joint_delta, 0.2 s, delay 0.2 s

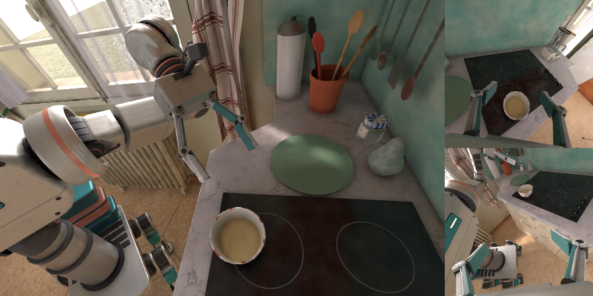R joints 84 31 -37 109 -102 112 -46, 436 -60 285, -15 74 -66, 99 11 -10, 144. L joints -20 71 81 133 -129 117 -6, 413 529 272, 79 -2 -62, 8 -99 13, 106. Torso joints 240. Camera 636 416 556, -63 30 -71, 58 80 -17

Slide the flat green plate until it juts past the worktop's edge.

L439500460377434481444501
